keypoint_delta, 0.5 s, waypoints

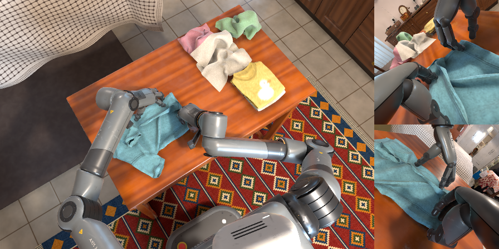R -6 1048 403, 0 100 1, -64 -1 77, 26, tips 17 26 123, 25 68 124, 6 68 124, -15 68 121. L -152 1056 465, 1 100 1, -82 1 -58, 96, tips 17 11 122, 29 -103 124, 6 -105 124, -18 -105 121. Base. Camera 1834, -1 93 36, 100 1 0

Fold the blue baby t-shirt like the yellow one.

R500508501t500501500i500500500m500500500r500500500 L501504501501498500494500495t500500501i500496499m500499500r500500500 B500500500
